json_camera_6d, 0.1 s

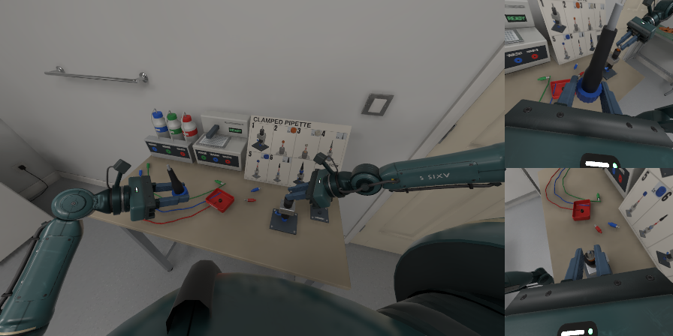R 125 81 539, -70 26 67, 41 -62 67, 20. L -199 69 477, 79 -3 61, 51 59 -63, 40. Base. Camera 599, 0 -74 -68
{"right": {"position": [0.125, 0.081, 0.539], "rotation": [-0.590, -0.738, -0.326, 0.407, -0.621, 0.670], "gripper": 0.020}, "left": {"position": [-0.199, 0.069, 0.477], "rotation": [0.342, -0.806, -0.483, 0.508, 0.591, -0.627], "gripper": 0.040}, "base": [0.000, 0.000, 0.000]}

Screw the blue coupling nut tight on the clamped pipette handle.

{"right": {"position": [0.133, 0.079, 0.534], "rotation": [-0.590, -0.738, -0.327, 0.407, -0.622, 0.669], "gripper": 0.042}, "left": {"position": [-0.156, 0.065, 0.480], "rotation": [0.344, -0.806, -0.483, 0.508, 0.592, -0.626], "gripper": 0.001}, "base": [0.000, 0.000, 0.000]}
